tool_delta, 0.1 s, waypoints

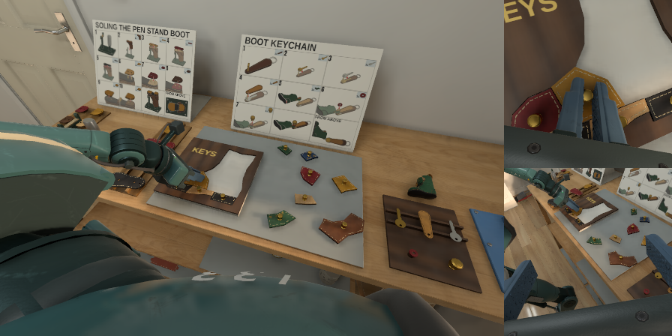R 354 131 18, -67 36 65, 69 -3 72, 110. L -148 462 401, 44 82 38, 66 0 -75, 10. Base. Head 32 47. Camera 503, 0 73 68, 100 0 0

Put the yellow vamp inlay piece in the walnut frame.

R500500500 L499499499501500499490 B500500500 E497499
